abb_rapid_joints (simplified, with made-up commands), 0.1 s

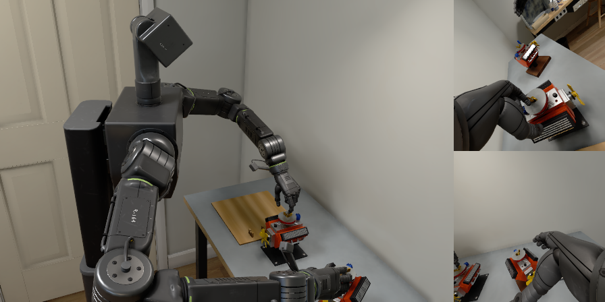R joints -38 79 24 108 134 -35 -1, 449 -327 274, 1 81 -58, 100 -1 1, 81, tips 12 -21 97, 17 101 98, 3 101 98, -11 101 96, -23 96 79. L joints 66 50 -89 116 60 -46 14, 451 88 159, 0 1 -100, -54 84 0, 26, tips 13 -13 104, 11 -65 105, 5 -37 62, -8 -34 55, -18 -33 50. Torso joints 817. Base. Camera 206 -1036 940, 4 89 -45, 100 -4 2
T_ROB_R: MoveAbsJ [-37.5,79.4,24.3,107.8,134.1,-35.3,-1.2], v10, fine, tool0;
T_ROB_R: g_MoveTo 80.6;
T_ROB_R: Set_thumb [12.5,-21.5,97.0];
T_ROB_R: Set_index [17.4,100.7,97.6];
T_ROB_R: Set_middle [3.1,100.8,98.5];
T_ROB_R: Set_ring [-10.6,101.3,95.5];
T_ROB_R: Set_little [-23.3,96.4,79.3];
T_ROB_L: MoveAbsJ [66.2,50.5,-88.6,116.0,60.1,-45.5,13.8], v10, fine, tool0;
T_ROB_L: g_MoveTo 25.6;
T_ROB_L: Set_thumb [12.9,-12.5,104.1];
T_ROB_L: Set_index [11.4,-64.7,104.9];
T_ROB_L: Set_middle [5.3,-36.6,62.1];
T_ROB_L: Set_ring [-8.4,-34.0,55.2];
T_ROB_L: Set_little [-18.1,-33.1,49.6];
Set_torso [817.1];
Set_base [0.0,0.0,0.0];

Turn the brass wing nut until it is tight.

T_ROB_R: MoveAbsJ [-37.6,79.2,24.5,107.8,134.0,-35.4,-1.2], v10, fine, tool0;
T_ROB_R: Set_thumb [11.6,-20.8,97.7];
T_ROB_R: Set_index [17.3,100.1,97.8];
T_ROB_R: Set_middle [3.2,100.4,99.1];
T_ROB_R: Set_ring [-10.5,101.0,95.1];
T_ROB_R: Set_little [-23.5,97.6,77.9];
T_ROB_L: MoveAbsJ [68.9,49.0,-90.1,110.3,76.3,-42.9,-8.7], v300, fine, tool0;
T_ROB_L: g_MoveTo 29.0;
T_ROB_L: Set_thumb [13.0,-12.8,104.1];
T_ROB_L: Set_index [10.4,-71.7,104.9];
T_ROB_L: Set_middle [5.3,-36.9,62.2];
T_ROB_L: Set_little [-17.9,-33.1,49.7];
Set_base [0.1,-0.2,0.0];
